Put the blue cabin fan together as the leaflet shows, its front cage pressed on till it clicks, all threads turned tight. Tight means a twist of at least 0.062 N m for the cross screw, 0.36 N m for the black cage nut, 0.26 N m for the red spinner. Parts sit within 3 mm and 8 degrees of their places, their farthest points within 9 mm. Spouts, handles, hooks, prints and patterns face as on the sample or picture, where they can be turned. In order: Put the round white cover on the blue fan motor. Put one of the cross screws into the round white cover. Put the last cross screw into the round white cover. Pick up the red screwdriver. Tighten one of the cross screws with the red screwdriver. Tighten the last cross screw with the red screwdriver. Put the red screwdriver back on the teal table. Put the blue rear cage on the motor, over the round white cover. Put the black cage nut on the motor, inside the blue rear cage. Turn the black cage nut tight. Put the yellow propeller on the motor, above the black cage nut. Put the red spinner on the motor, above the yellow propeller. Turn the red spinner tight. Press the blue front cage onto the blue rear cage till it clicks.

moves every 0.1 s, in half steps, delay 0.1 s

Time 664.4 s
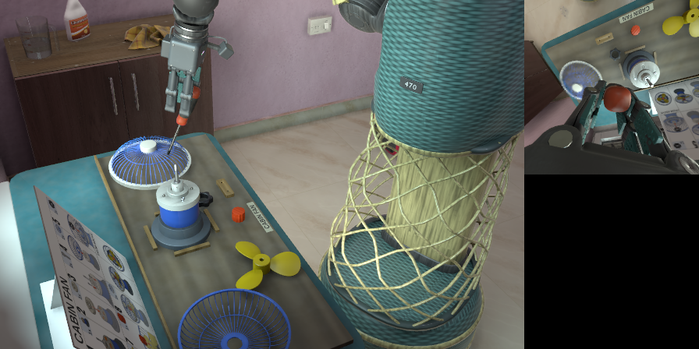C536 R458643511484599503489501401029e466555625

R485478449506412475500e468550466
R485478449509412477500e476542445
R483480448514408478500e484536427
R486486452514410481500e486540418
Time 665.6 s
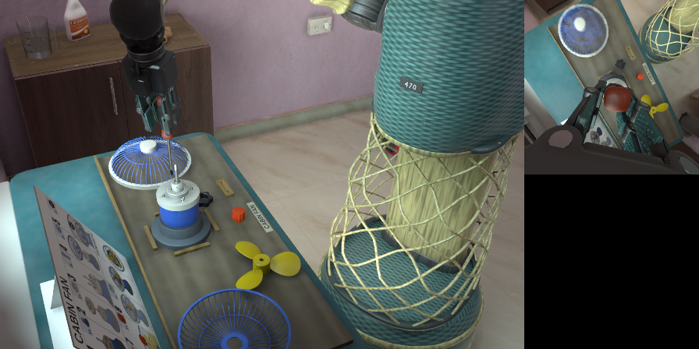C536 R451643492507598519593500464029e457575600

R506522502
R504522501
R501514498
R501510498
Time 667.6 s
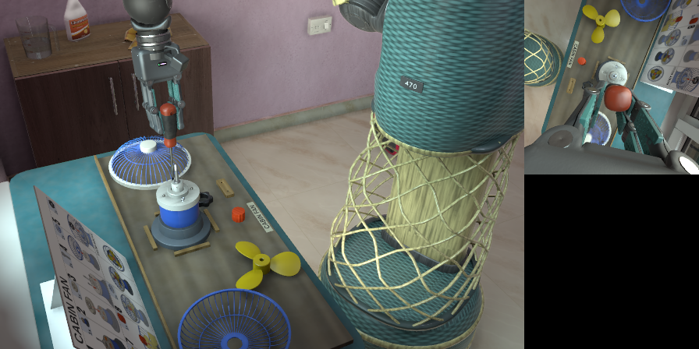C536 R452647499506598479405499469029e469551623

R516512502505602496500e578418448
R516510499505604496500e589418429
R516512495505608496500e601420410
R516512492504610495500
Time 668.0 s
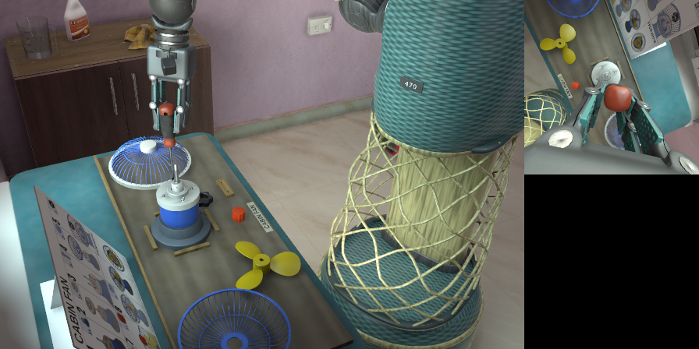C536 R454648499492598479406500534029e483537615

R514512491504612495500
R511510488502612497500
R507510488502612497500e602480381
R502510487502614497500e590496385
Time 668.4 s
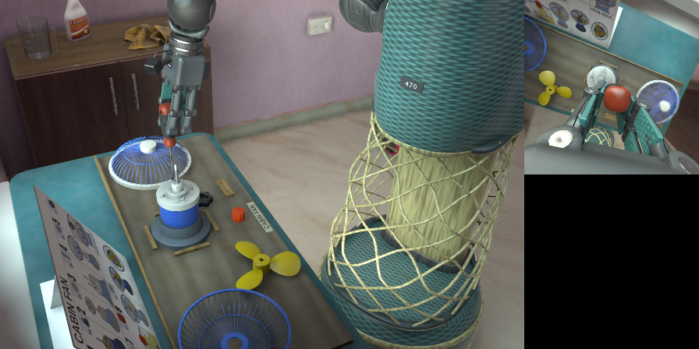C536 R457648497481598491460501592029e508523593

R499510487501614498500e580508388
R497512488503612500500e570518390
R494512488503612502500e561528396
R492512491503612502500
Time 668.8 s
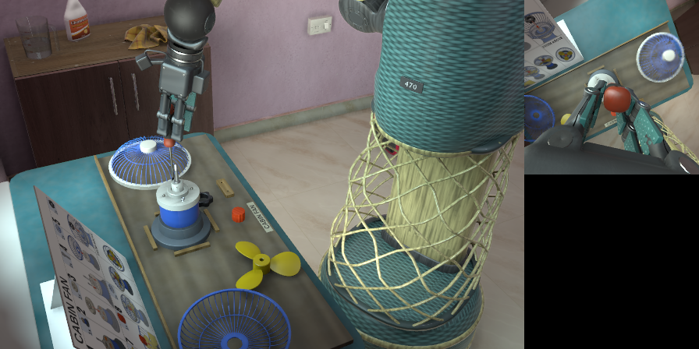C536 R457648494483598506541501591029e525524571

R489510495502614501500
R488510496502614501500e526542425
R488510499502612501500e514542433
R489510502502604501500e510538445
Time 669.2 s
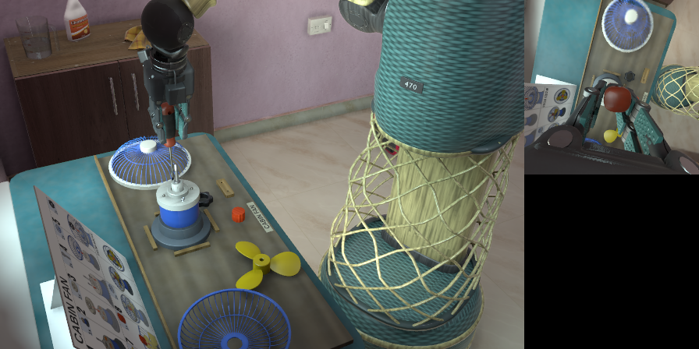C536 R454648492496598518598500521029e533533551

R490510503503588502500e506530458
R494508501503564502500
R497508500502534501500
hold
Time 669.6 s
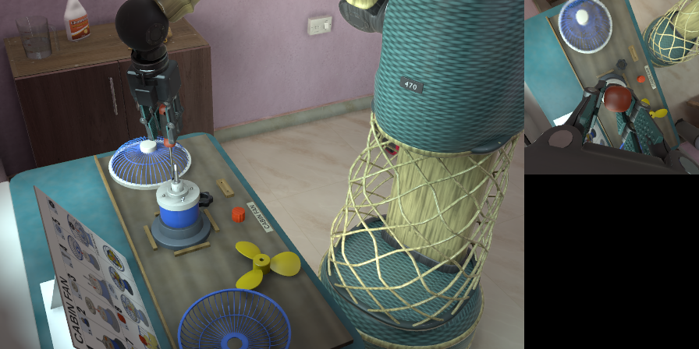C536 R452648492507598518594500465029e534537545

R502508501
hold
R502504501
R500492500
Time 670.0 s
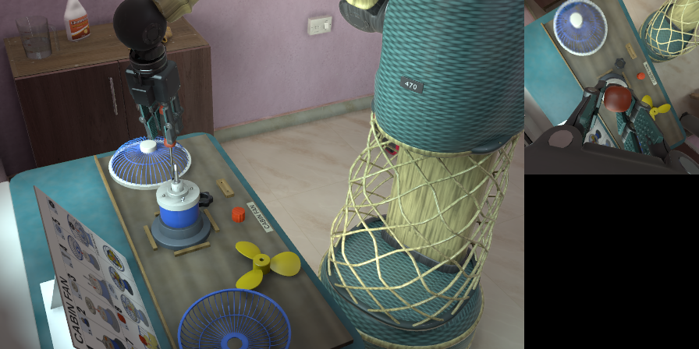C536 R452648492507598518593500464029e534537545

R502482501502490501500
R506476499502464501500
R511480498500436500500
R513490499501410498500
